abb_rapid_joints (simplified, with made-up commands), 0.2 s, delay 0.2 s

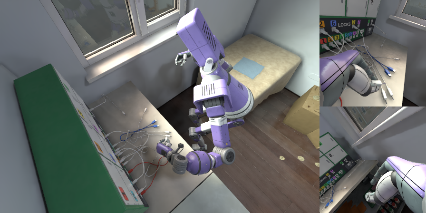R joints -9 16 61 136 111 -74 21, 278 -282 127, 22 91 -36, 97 -24 0, 13, tips 15 27 124, 15 66 125, 6 44 74, -10 41 66. L joints 5 43 54 113 104 -88 9, 334 367 104, -7 -73 -68, -100 5 5, 2, tips 15 -34 124, 16 -56 126, 6 -45 64, -10 -42 56. Torso joints 344. Base. Camera 266 693 1006, 12 -53 -84, -99 -11 -7
T_ROB_R: MoveAbsJ [-8.6,15.7,61.5,136.0,110.6,-74.4,20.6], v10, fine, tool0;
T_ROB_R: g_MoveTo 12.6;
T_ROB_R: Set_thumb [15.0,27.3,124.4];
T_ROB_R: Set_index [15.0,66.2,125.0];
T_ROB_R: Set_middle [6.1,43.7,74.5];
T_ROB_R: Set_ring [-10.4,40.6,66.1];
T_ROB_L: MoveAbsJ [4.9,43.5,53.7,113.3,104.2,-87.9,8.9], v10, fine, tool0;
T_ROB_L: g_MoveTo 1.5;
T_ROB_L: Set_thumb [14.7,-33.7,124.1];
T_ROB_L: Set_index [16.0,-55.6,126.0];
T_ROB_L: Set_middle [6.4,-44.8,63.6];
T_ROB_L: Set_ring [-10.1,-42.5,56.5];
Set_torso [343.8];
Set_base [0.0,0.0,0.0];

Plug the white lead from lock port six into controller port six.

T_ROB_R: g_MoveTo 12.1;
T_ROB_R: Set_thumb [14.8,27.1,123.8];
T_ROB_R: Set_index [15.1,66.6,125.1];
T_ROB_R: Set_middle [5.7,43.1,74.1];
T_ROB_R: Set_ring [-10.4,40.6,66.2];
T_ROB_L: MoveAbsJ [7.3,47.5,49.0,123.5,89.0,-74.7,35.2], v300, fine, tool0;
T_ROB_L: g_MoveTo 0.0;
T_ROB_L: Set_thumb [16.2,-48.0,119.8];
T_ROB_L: Set_index [18.2,-41.1,120.6];
T_ROB_L: Set_middle [6.3,-44.8,63.4];
T_ROB_L: Set_ring [-10.1,-42.5,56.4];
Set_base [0.0,-0.2,0.0];
